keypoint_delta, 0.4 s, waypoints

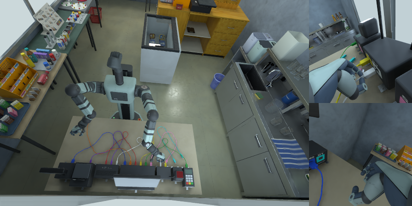R -511 1201 419, -1 91 -42, -100 0 2, 22, tips 13 15 91, 14 63 92, 5 37 63, -8 33 56. L 208 1298 246, 3 90 -43, -100 0 -6, 0, tips 12 -31 90, 16 -44 92, 5 -38 52, -9 -36 47. Base. Camera 1336, 10 83 55, 99 -12 0

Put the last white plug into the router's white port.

R500500499495501500504501500t500500500i500500500m500500500r500500500 L496499488496499498505499498t504487493i504514491r500500500 B500500500
